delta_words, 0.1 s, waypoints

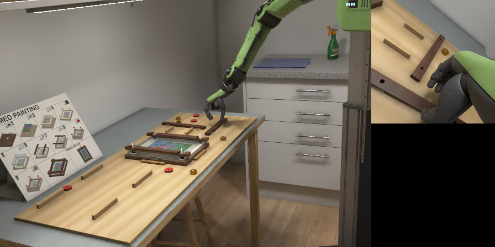R 97 586 1922, 2 100 1, -89 1 45, 38, tips 15 20 125, 24 73 126, 6 73 125, -10 40 66. Base. Camera 648, -2 30 95, 100 7 0

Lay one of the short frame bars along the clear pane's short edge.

R down 9 away 1 tipaway 0t500499500i500500500m500500500r500500499 B500500500
